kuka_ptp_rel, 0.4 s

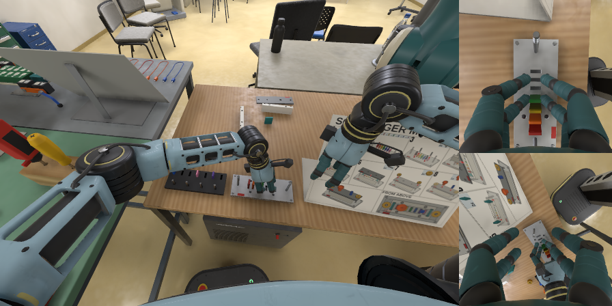R joints 77 85 -66 137 -83 98 97, 328 -284 210, 0 0 -100, -72 69 0, 48, tips 19 -32 131, 19 32 131, -19 32 131, -19 -32 131. L joints 72 -4 -94 73 -97 64 -118, 390 -179 45, -9 -34 -94, -97 26 0, 13, tips 19 15 131, 19 -15 131, -19 -16 132, -19 15 131. Torso joints 648. Base. Camera 127 -12 590, 60 -8 -79, -13 -99 0

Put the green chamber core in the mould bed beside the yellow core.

R: GRIP(48.2)
L: PTP_REL {A1 0.02, A2 0.03, A3 0.00, A4 0.06, A5 -0.01, A6 0.00, A7 0.04}
L: GRIP(31.1)
L: SET_thumb({thumb_x 0.0, thumb_y 8.8, thumb_z -0.1})
L: SET_index({index_x 0.0, index_y -9.3, index_z -0.6})
L: SET_middle({middle_x 0.0, middle_y -12.3, middle_z 0.4})
L: SET_ring({ring_x 0.0, ring_y 13.0, ring_z 1.5})
